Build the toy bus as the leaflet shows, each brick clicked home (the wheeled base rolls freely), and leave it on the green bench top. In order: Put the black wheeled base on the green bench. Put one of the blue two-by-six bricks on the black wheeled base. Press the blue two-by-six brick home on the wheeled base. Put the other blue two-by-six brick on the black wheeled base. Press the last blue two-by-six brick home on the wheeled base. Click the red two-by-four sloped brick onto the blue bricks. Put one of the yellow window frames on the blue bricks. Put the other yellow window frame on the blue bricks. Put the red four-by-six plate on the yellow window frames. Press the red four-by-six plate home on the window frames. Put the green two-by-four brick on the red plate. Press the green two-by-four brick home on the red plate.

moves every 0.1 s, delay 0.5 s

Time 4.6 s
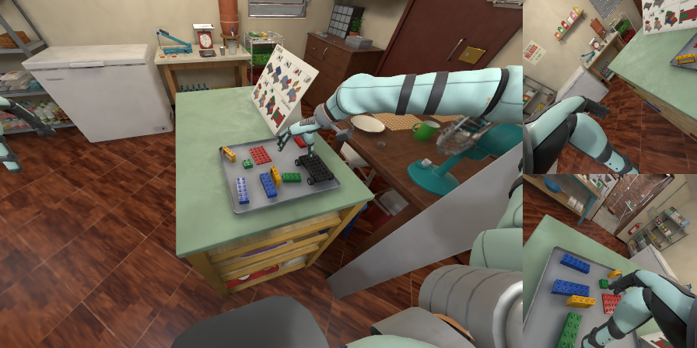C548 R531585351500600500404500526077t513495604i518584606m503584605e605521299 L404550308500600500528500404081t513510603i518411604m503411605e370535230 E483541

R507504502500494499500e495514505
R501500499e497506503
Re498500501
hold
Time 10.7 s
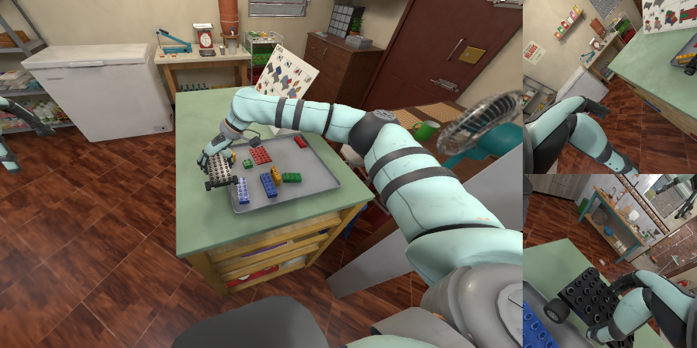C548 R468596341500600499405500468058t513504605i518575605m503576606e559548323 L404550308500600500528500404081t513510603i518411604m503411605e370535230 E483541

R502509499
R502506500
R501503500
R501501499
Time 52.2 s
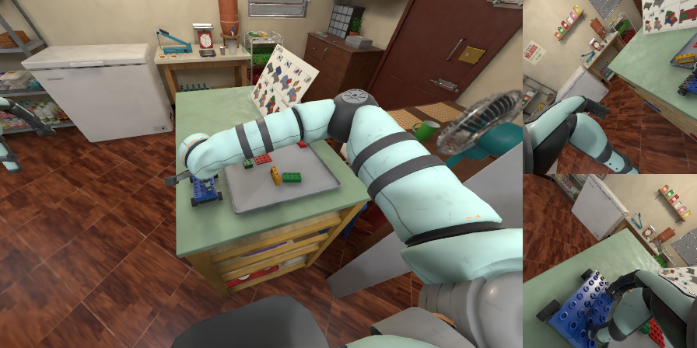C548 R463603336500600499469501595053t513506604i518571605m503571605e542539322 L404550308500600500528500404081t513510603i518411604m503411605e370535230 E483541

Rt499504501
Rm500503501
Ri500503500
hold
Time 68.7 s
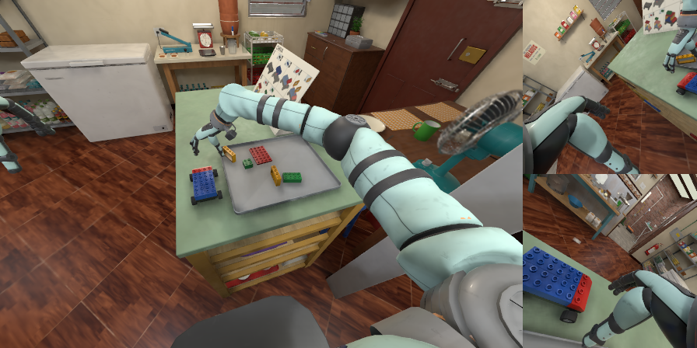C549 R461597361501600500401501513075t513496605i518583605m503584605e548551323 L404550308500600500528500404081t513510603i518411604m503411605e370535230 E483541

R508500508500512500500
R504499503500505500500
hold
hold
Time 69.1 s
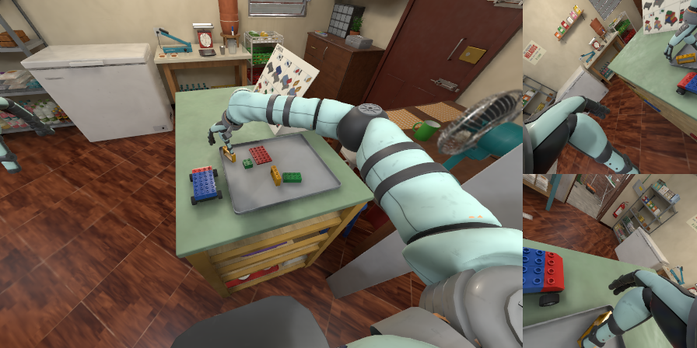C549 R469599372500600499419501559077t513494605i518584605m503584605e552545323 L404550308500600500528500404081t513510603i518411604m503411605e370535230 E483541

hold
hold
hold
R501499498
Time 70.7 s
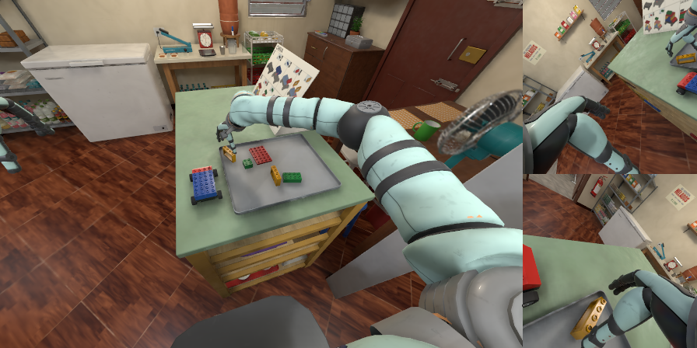C549 R473602377500600500433500574077t513494605i518584605m503584605e552545323 L404550308500600500528500404081t513510603i518411604m503411605e370535230 E483541

hold
hold
Rt500502500i500496500m500497500
R502499499t500504500i500494500m500495500
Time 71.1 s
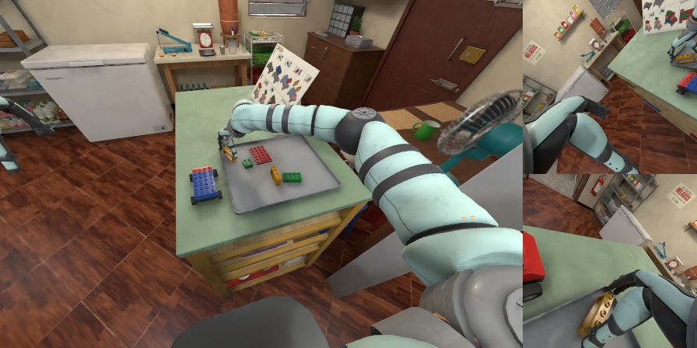C549 R473608377500600500433500574077t513494605i518584605m503584605e552548323 L404550308500600500528500404081t513510603i518411604m503411605e370535229 E483541

Rt500504500i500494500
Rt500503500i500494500m500495500
Rt500503500i500494500m500495500
Rt500503500i500494500m500495500
Rt500503500i500494500m500495500
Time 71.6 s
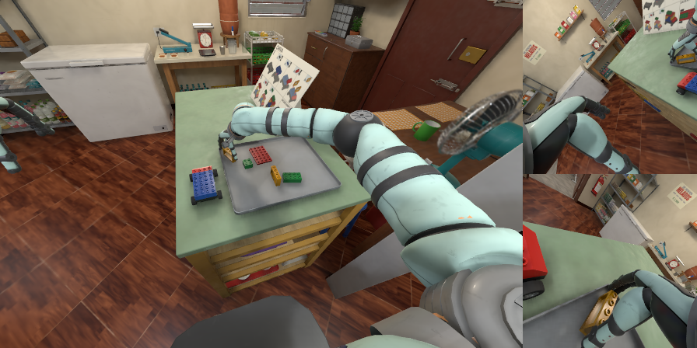C549 R473609377500600500433500574076t513495605i518583605m503584605e551549323 L404550308500600500528500404081t513510603i518411604m503411605e370535230 E483541

Rt500498500i500499500m500495500
Rm500495500
Rt500507501i500495501m500499500
Rt501524500i500486499m500496499
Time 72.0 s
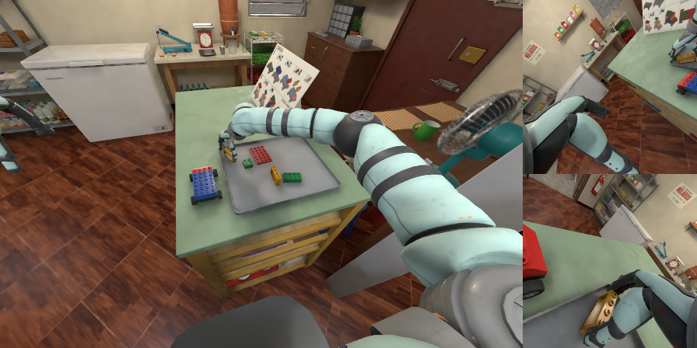C549 R473610377500600500433500574064t513499605i518575605m503577605e551549323 L404550308500600500528500404081t513510603i518411604m503411605e370535229 E483541

Rt502538496i500478497m500491498
Rt502540494i499475495m500488498
Rm500487498
Rt503538494
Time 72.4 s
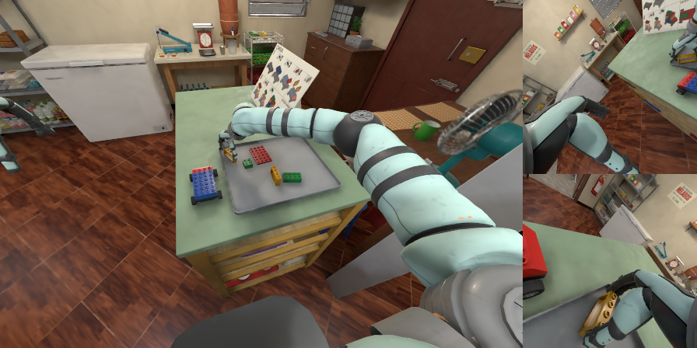C549 R473610377500600500433500574063t513497605i518573605m504572605e551549323 L404550308500600500528500404081t513510603i518411604m503411605e370535229 E483541

hold
hold
R501493499
R501487498
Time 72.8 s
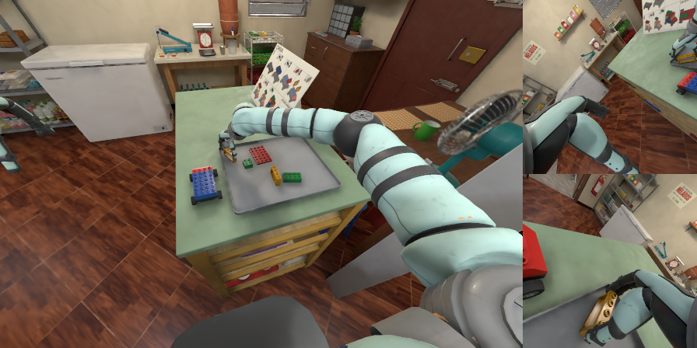C549 R473610377500600500433500574058t512502605i518571606m503572605e551549323 L404550308500600500528500404081t513510603i518411604m503411605e370535230 E483541

R500479497500498500500
R499474495500495500500
R495477488500489500500
R491483480500481500500e501495500
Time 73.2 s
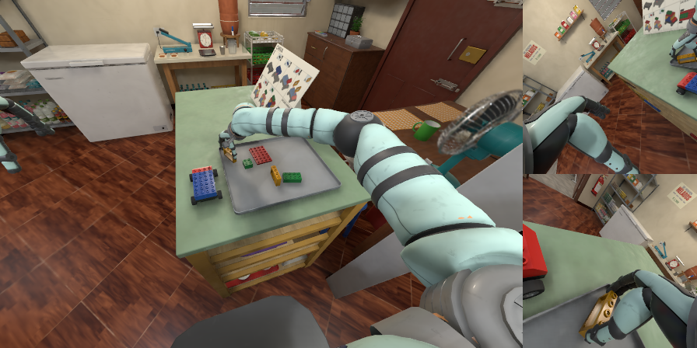C549 R473610377500600500433500574057t513502605i517571605m503572605e551549323 L404550308500600500528500404081t513510603i518411604m503411605e370535230 E483541

R488488473500474500500
R485489468499469500500
R483490465499466501500
R482490465499466501500
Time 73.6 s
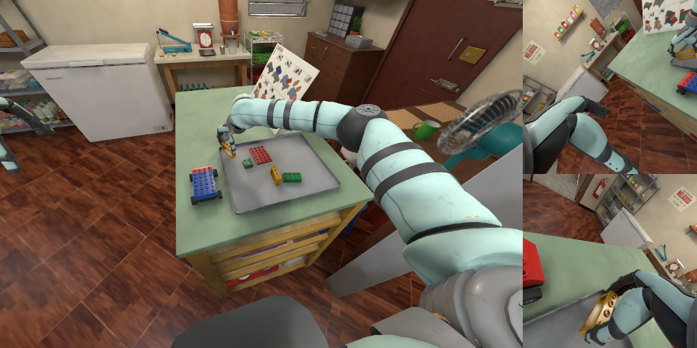C549 R472602376500600500430500571057t513502605i517571605m503572605e553546323 L404550308500600500528500404081t513510603i518411604m503411605e370535229 E483541

R483491466499466500500
R484491467499467500500
R486495471499472501500
R490501478499479501500
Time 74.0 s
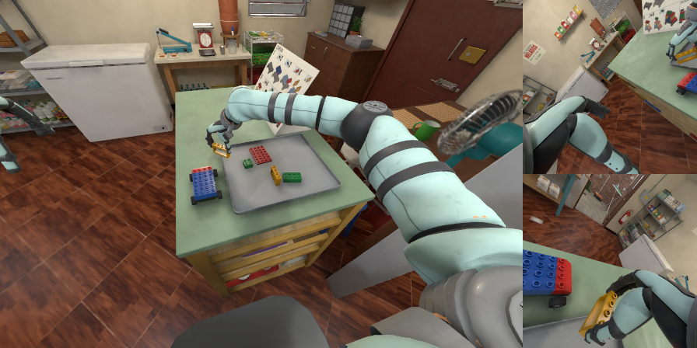C549 R467596365501600500409500541057t513502605i517571605m503572605e553545323 L404550308500600500528500404081t513510603i518411604m503411605e370535230 E483541

R495505487499488500500
R499505494500495500500
R501502497
hold
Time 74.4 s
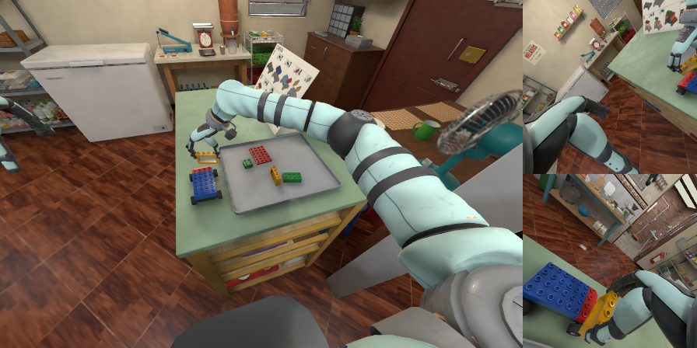C549 R459592351500600500400500491057t513502605i517571605m503572605e547549323 L404550308500600500528500404081t513510603i518411604m503411605e370535230 E483541

R501499499
hold
hold
R502500499500499500500
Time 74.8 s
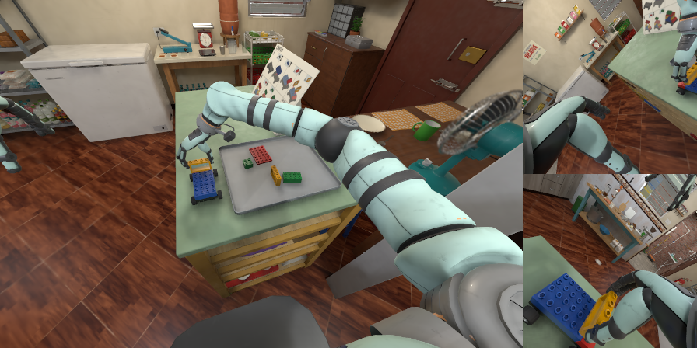C549 R456594345500600499404499470057t513502605i517571605m503572605e543552322 L404550308500600500528500404081t513510603i518411604m503411605e370535230 E483541

R502502500t501538494m501488498
R501503500
R501504499500499500500
R501504499
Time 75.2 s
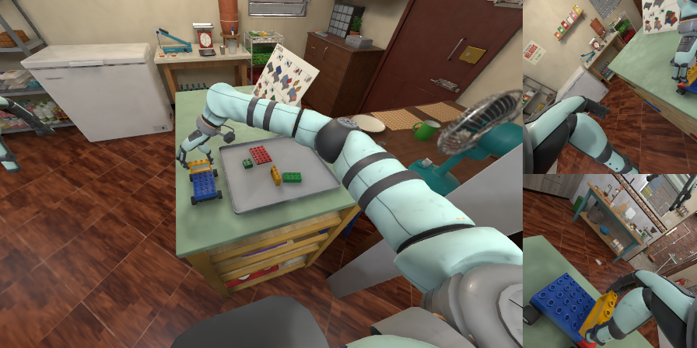C549 R455594344500600499404499470057t513502605i517571605m503572605e542553322 L404550308500600500528500404081t513510603i518411604m503411605e370535230 E483541

R501503499
R502504499
R502506499
R502507500
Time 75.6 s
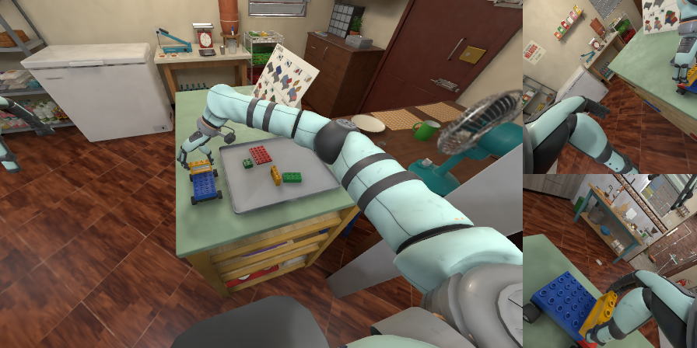C549 R455596345500600499405499470057t512502605i517571605m504572605e542554322 L404550308500600500528500404081t513510603i518411604m503411605e370535230 E483541

R502509501
R501510501t504538494m500488498
hold
hold
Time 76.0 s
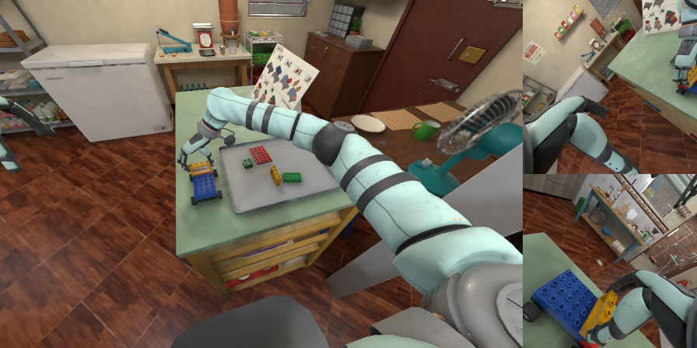C548 R455597345500600499405499469057t511502605i517571605m504572605e541555322 L404550308500600500528500404081t513510603i518411604m503411605e370535230 E483541

hold
R502507500
hold
R502506500
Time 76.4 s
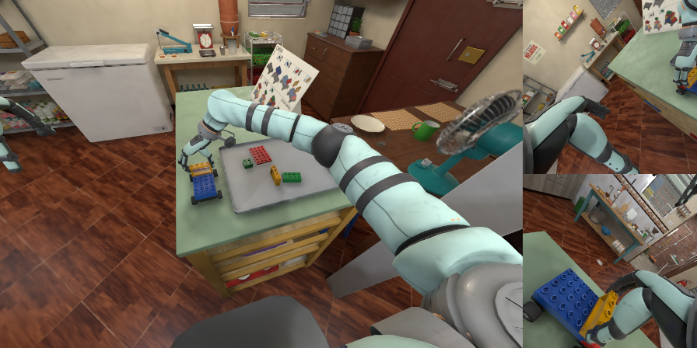C548 R455599345500600499405499469057t512501605i517571605m504572605e541556322 L404550308500600500528500404081t513510603i518411604m503411605e370535230 E483541

R502504500
R502501500t502530498i500482498m500491499
R502500500t500510501i500494500m500497500
R502498500t500499500i500501500m500501500
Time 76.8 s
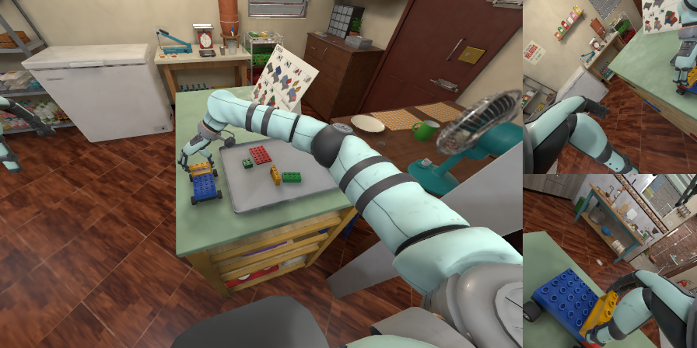C548 R455599345499600499405499469057t512501605i517571605m503571605e541556322 L404550308500600500528500404081t513510603i518411604m503411605e370535231 E483541

Rt500499500i500501500m500501500
Rt500499500i500501500m500502500
Rt500498500i500502500m500502500
Rt500495500i500507500m500507500
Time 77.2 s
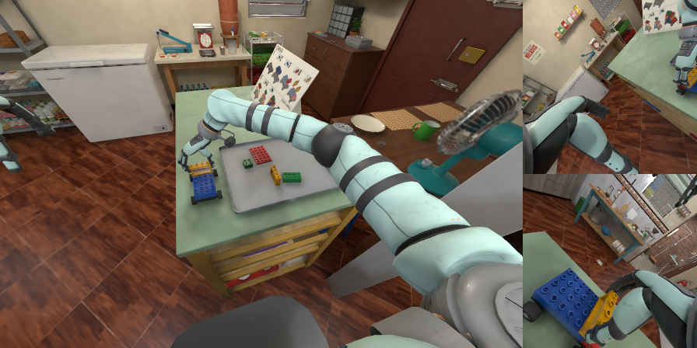C548 R455598345500600499405499469057t512501605i517571605m503572605e541555322 L404550308500600500528500404081t513510603i518411604m503411605e370535230 E483541

Rt500494499i500511500m500510500
Rt500496500
Rt501500500i500504500
R501496499t501500500i500502500m500503500
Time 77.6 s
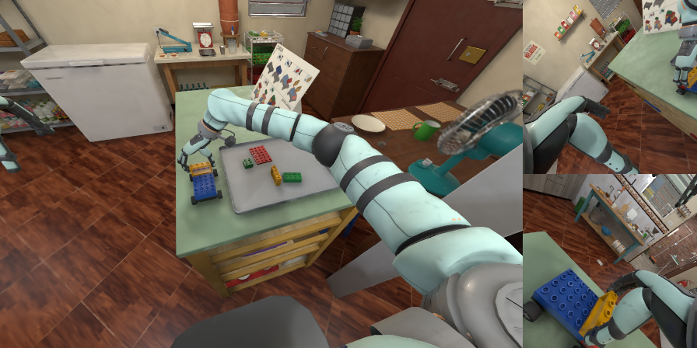C549 R455598345500600499405499469062t512499605i517573605m503574605e542555321 L404550308500600500528500404081t513510603i518411604m503411605e370535230 E483541

R501491499
R502483499t500501500i500499500m500499500
R502474499m500499500e499483501
R506472499500504500500
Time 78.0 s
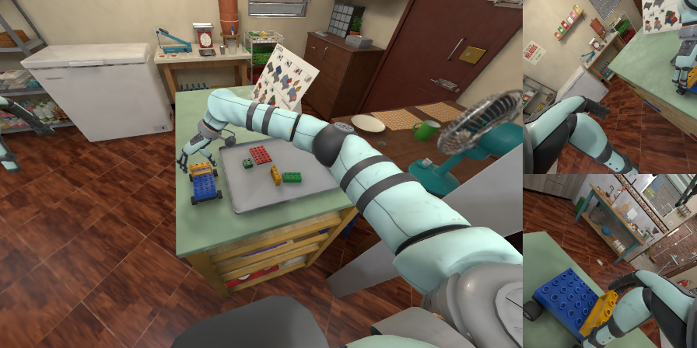C549 R455598345500600499405499469078t512493604i517584605m503583605e542555321 L404550308500600500528500404081t513510603i518411604m503411605e370535230 E483541

R513476500500509500500
R524486502500516500500
R534498502500524500500
R540507502500529500500
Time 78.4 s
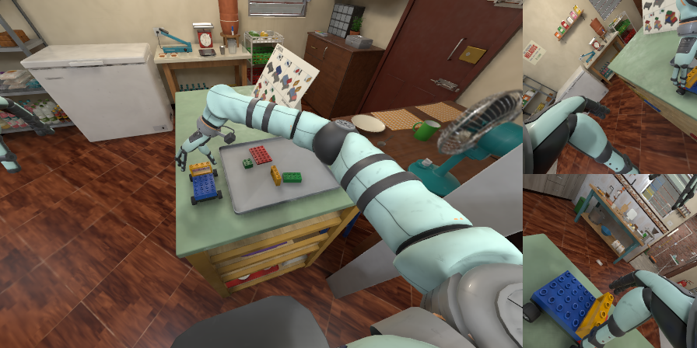C549 R455595345500600499405500469079t513494604i517585605m503585605e542553322 L404550308500600500528500404081t513510603i518411604m503411605e370535230 E483541

R543510502499531500500
R544510503499532500500
R543510503500532500500
R543510503500532500500
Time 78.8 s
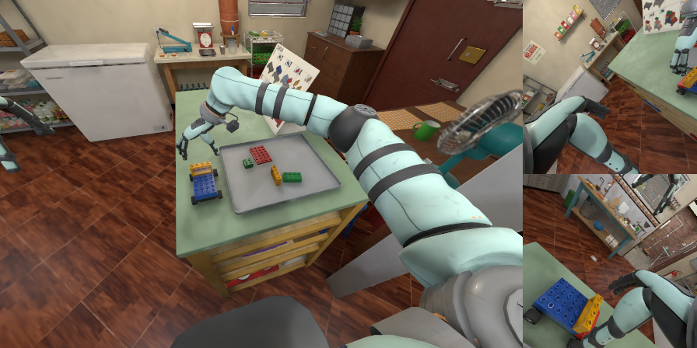C549 R461585345500600499402500483077t513495604i517584605m503584605e551546323 L404550308500600500528500404081t513510603i518411604m503411605e371535230 E483541

R544510503500533500500
R544511503499533499500
R543511503499533499500
R541510503500531499500
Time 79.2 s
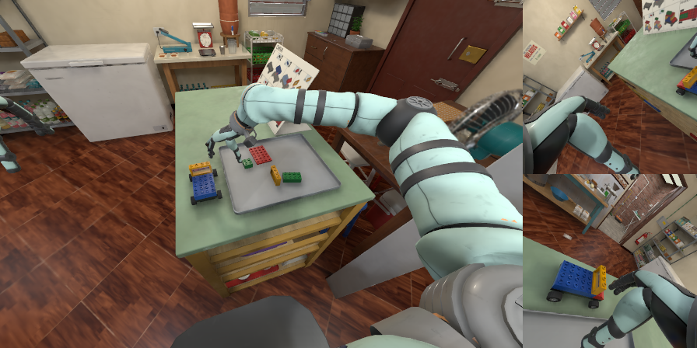C549 R479590347500600499404500529077t513495604i517584605m503584605e572541321 L404550308500600500528500404081t513510603i518411604m503411605e370535229 E483541

R538509503500529499500
R530507503500523499500
R520504502500515499500
R511501500500508499500
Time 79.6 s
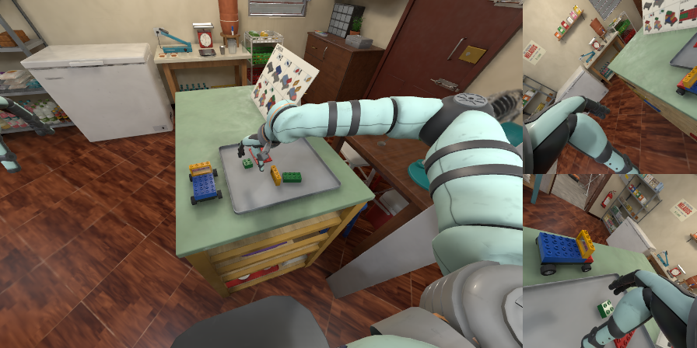C549 R498595349499600500430500571077t513495604i517584605m503584605e586537316 L404550308500600500528500404081t513510603i518411604m503411605e370535230 E483541

hold
R501499499500501500500
R500499500
hold
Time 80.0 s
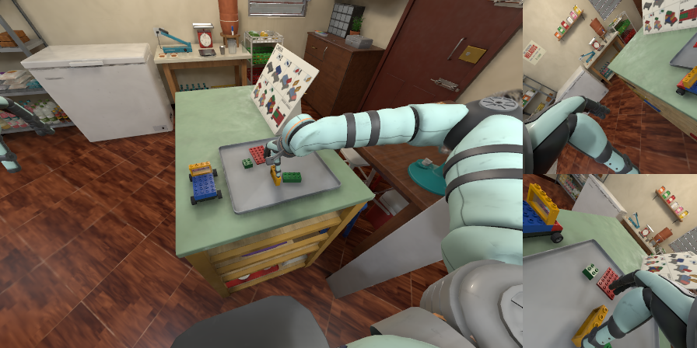C549 R514599350499600500465500594077t513495604i517584605m503584605e593536312 L404550308500600500528500404081t513510603i518411604m503411605e370535230 E483541

R500501499
R500504499
R500508499
R500512499
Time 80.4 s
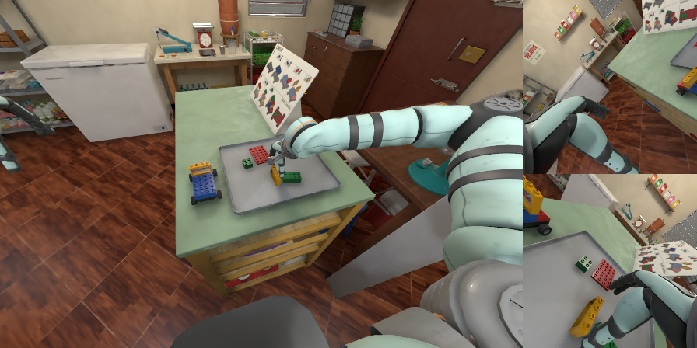C549 R517600350500600500473500596077t513495604i517584605m503584605e594536312 L404550308500600500528500404081t513510603i518411604m503411605e370535230 E483541

R500514499
R500513499
R501510499
R501505499
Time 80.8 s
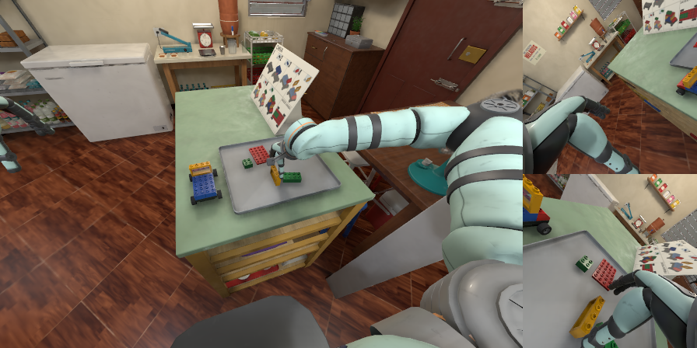C549 R516601351500600500473500596077t513495604i517584605m503584605e594537312 L404550308500600500528500404081t513510603i518411604m503411605e370535230 E483541

R500502499
hold
hold
R501499499t500503500i500497500m500497500
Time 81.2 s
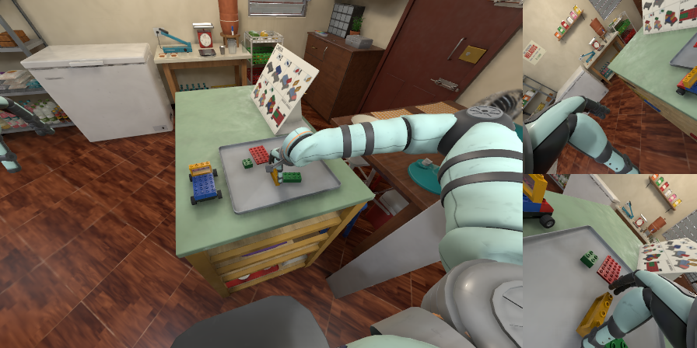C549 R516607351500600500473500596077t513495604i517584605m503584605e593541313 L404550308500600500528500404081t513510603i518411604m503411605e370535230 E483541

Rt500505500i500495500m500495500
Rm500495500
Rt499504500i500496500m500495500
Rt499505500i500496500m500495500
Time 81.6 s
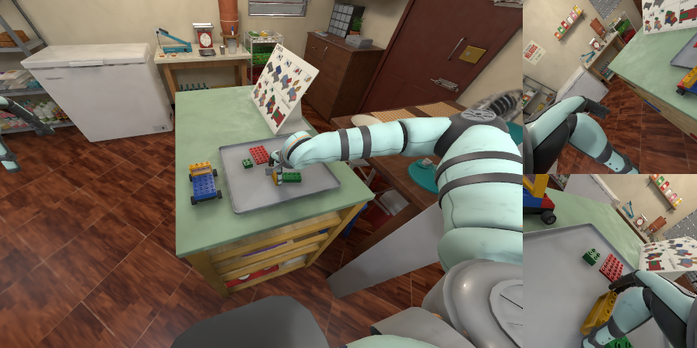C549 R516609351500600500473500596077t513495604i517584605m503584605e593542313 L404550308500600500528500404081t513510603i518411604m503411605e370535230 E483541

R500499499t500505500i500496500m500495500
Rt500504500i500496500m500495500
Rt500501500i501500500m501500500
Rt500506500i500497500m500499500
Rt500512500i500494500m500497500
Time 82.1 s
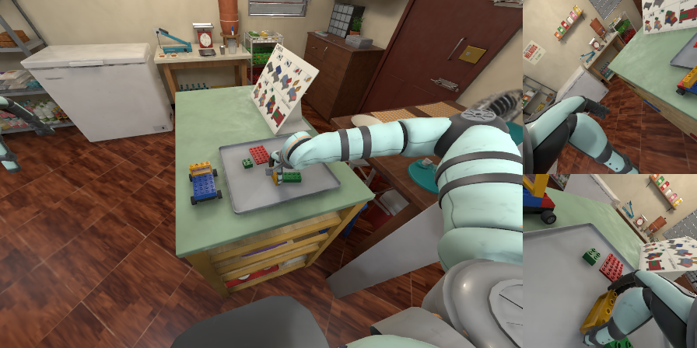C549 R516609351500600500473500596067t513500605i517579605m503579605e593542313 L404550308500600500528500404081t513510603i518411604m503411605e370535230 E483541

Rt501515500i500491500m500495500
hold
Rt501515499i500490500m500493499
hold
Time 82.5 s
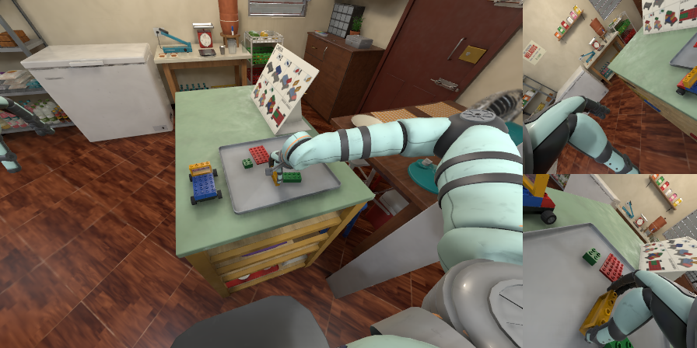C549 R516609351500600500473500596061t513502604i517576605m503576605e593542313 L404550308500600500528500404081t513510603i518411604m503411605e370535230 E483541

hold
R499493498500498500500
R496487497500496500500
R488485493500490500500
R479485489500482500500e493492503
R470485485500474500500
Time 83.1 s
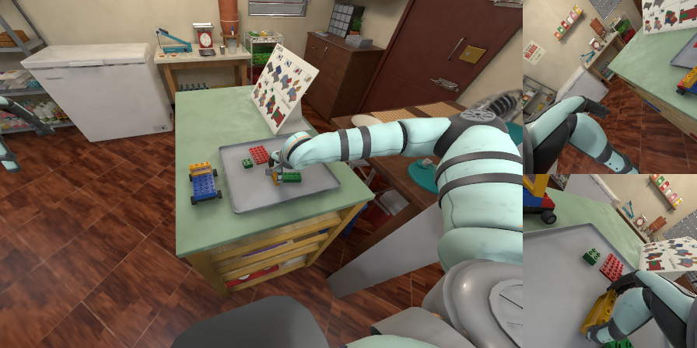C549 R516609351500600500473500596059t513504604i518575605m503575605e593542313 L404550308500600500528500404081t513510603i518411604m503411605e370535230 E483541

R464485483500468500500
R461485482500466501500
R460484481500466501500
R461485481500466500500
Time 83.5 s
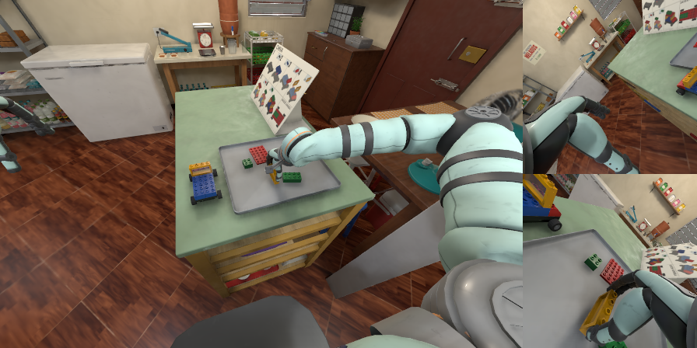C549 R513606349500600500465500594059t513504604i518575605m503575605e593540313 L404550308500600500528500404081t513510603i518411604m503411605e370535230 E483541

R460485481500465501500
R460485481499465501500
R461485481499466501500
R461487481500467501500
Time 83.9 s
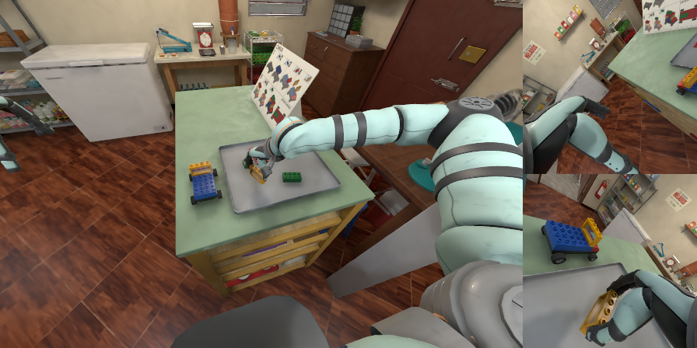C549 R498599342500600500427500569059t513504604i518575605m503575605e587538316 L404550308500600500528500404081t513510603i518411604m503411605e370535230 E483541

R464491482500469501500
R472499486500475501500
R481506490500482501500
R491508494500490500500
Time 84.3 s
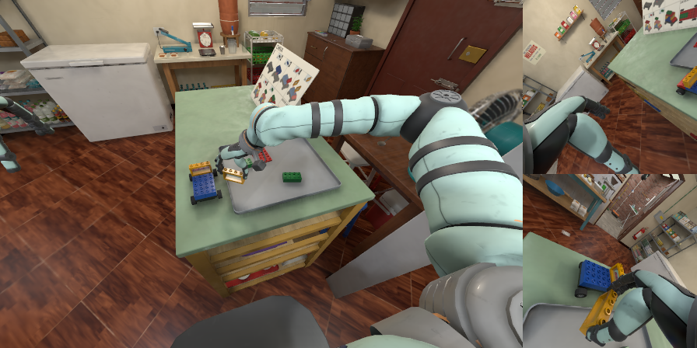C549 R481593334501600500403501523059t513504604i518575605m503575605e575537320 L404550308500600500528500404081t513510603i518411604m503411605e370535230 E483541

R498507497
R501504499
hold
hold
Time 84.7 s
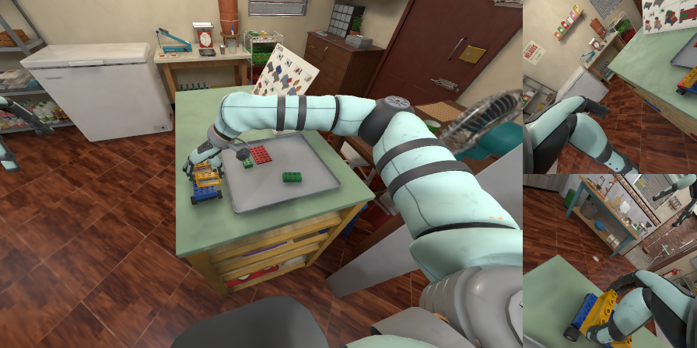C549 R465591327500600499403500478059t513504604i518575605m503575605e560543323 L404550308500600500528500404081t513510603i518411604m503411605e370535230 E483541

R501498499
hold
R501500499
R501502500
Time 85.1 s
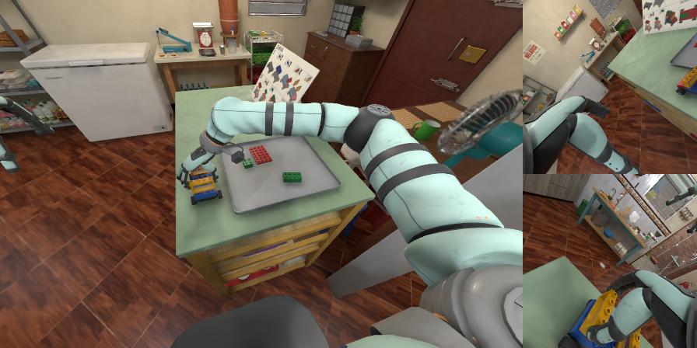C549 R462594326500600499405500469059t513504604i518575605m503575605e555546323 L404550308500600500528500404081t513510603i518411604m503411605e370535230 E483541

R501503500500499501500
R501504499
R501503499
R501502499
R501501499
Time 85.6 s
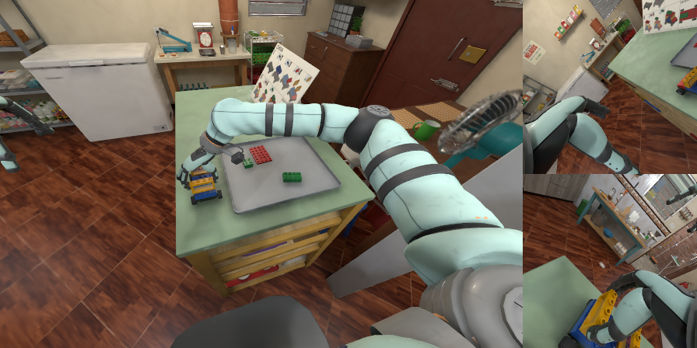C549 R462595326500600499405500469059t513504604i518575605m503575605e555547323 L404550308500600500528500404081t513510603i518411604m503411605e370535230 E483541

R501501499
hold
hold
hold
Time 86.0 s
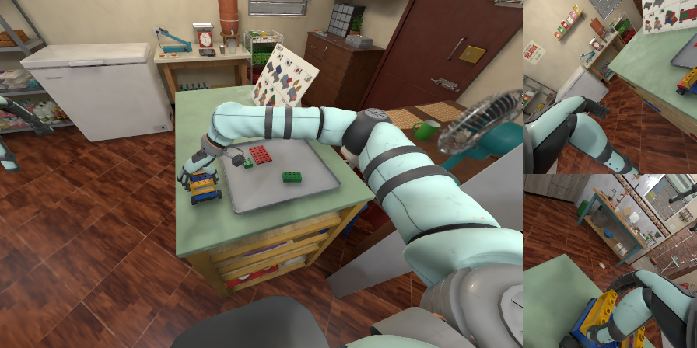C549 R462596326499600499405499468059t513504604i518575605m503575605e555548323 L404550308500600500528500404081t513510603i518411604m503411605e370535230 E483541

R501499500498500500500
Rt500512500i499493500m501496500
R501499500499499500500t500504500i500498500m500499500
Rt500499500i500501500m500501500
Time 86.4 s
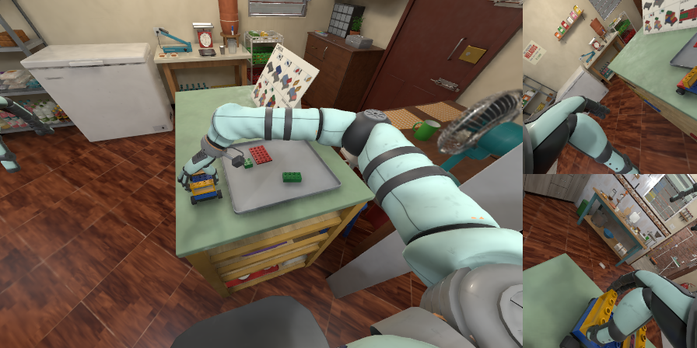C549 R462597326499600499405499469059t513503604i518575605m503575605e555549323 L404550308500600500528500404081t513510603i518411604m503411605e370535230 E483541

Rt500499500i500501500m500501500
Rt500498500i500502500m500502500
Rt500498500i500502500m500503500
Rt500494500i500505500m500505500
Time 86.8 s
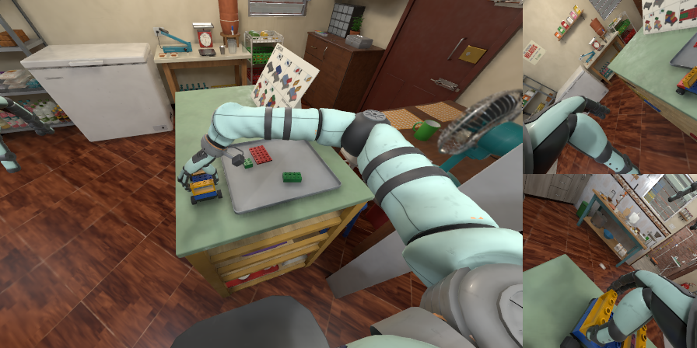C549 R462597326500600497405499468059t513503604i518575605m504575605e555549323 L404550308500600500528500404081t513510603i518411604m503411605e370535230 E483541

Rt500492500i500507500m500508500
Ri500507500
Rt500497500
Ri500501500
hold
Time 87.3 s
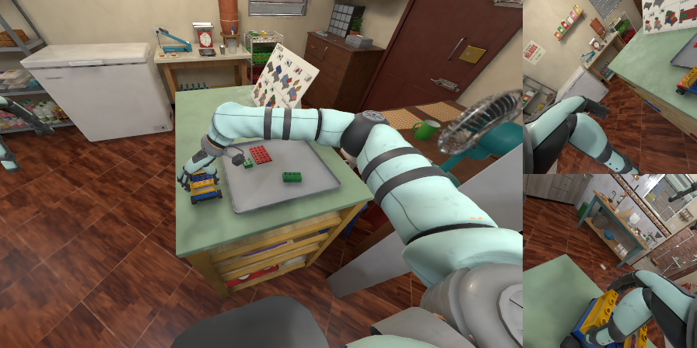C549 R462597326500600497405499468065t513500604i518578605m503578605e555549323 L404550308500600500528500404081t513510603i518411604m503411605e370535230 E483541

Rt500501500
R501497499
R501494499
R502490499
R502488499
R501490499
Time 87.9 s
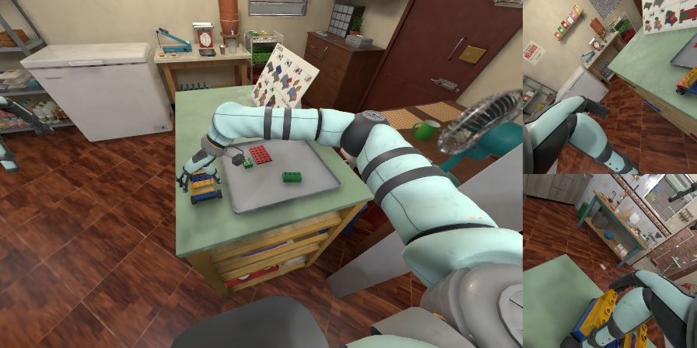C549 R462597326500600497405499468080t513493604i518585605m503585605e555549323 L404550308500600500528500404081t513510603i518411604m503411605e370535230 E483541

R501493499
hold
hold
R501498499
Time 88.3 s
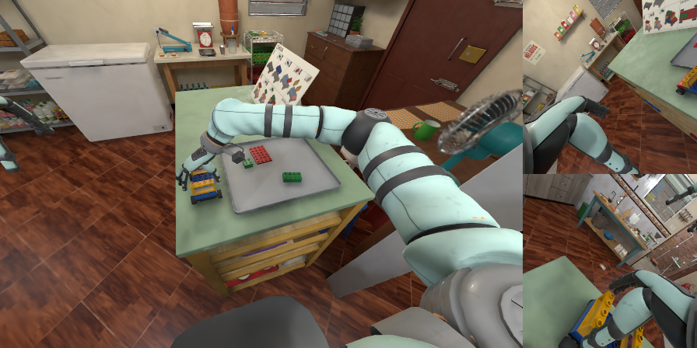C549 R462594326500600497405499468079t513494604i518585605m503585605e555548323 L404550308500600500528500404081t513510603i518411604m503411605e370535230 E483541

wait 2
Rt499499500i499501500m500494500
Rt500498500i498502500m500474494
Rt500497499i496503499m501457476
Rt500497499i496502499m502461462
Rm502478468
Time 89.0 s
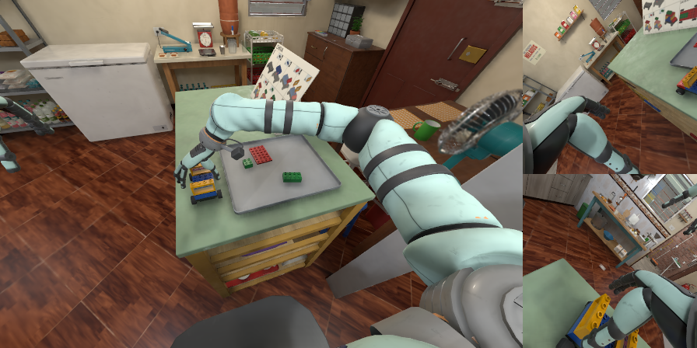C549 R462592326500600497405499468079t513494604i518585605m503585605e555547323 L404550308500600500528500404081t513510603i518411604m503411605e370535230 E483541

hold
Rm500498494
Rm500499496
hold
